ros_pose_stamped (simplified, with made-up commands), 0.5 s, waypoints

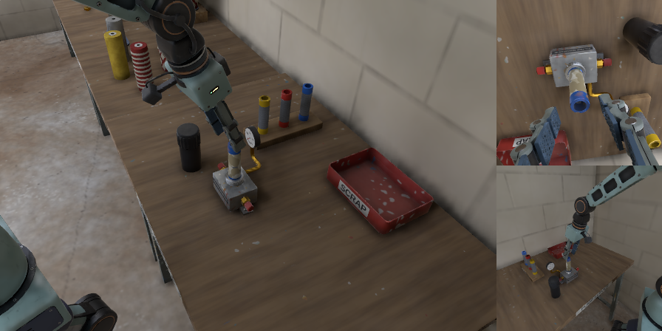R 489 -70 188, 35 -5 -93, 15 99 0, 54. Base. Camera 85 -510 662, 53 50 -68, 70 -72 2
pose: {position: {x: 0.4890, y: -0.0703, z: 0.1879}, orientation: {x: 0.075, y: 0.981, z: -0.014, w: 0.180}}
gripper: {position: 0.0537}
base: {forward: 0.0000, left: 0.0000, turn_left: 0.000}

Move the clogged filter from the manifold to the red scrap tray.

pose: {position: {x: 0.5078, y: -0.0734, z: 0.1383}, orientation: {x: 0.075, y: 0.981, z: -0.014, w: 0.179}}
base: {forward: -0.0002, left: 0.0000, turn_left: 0.000}
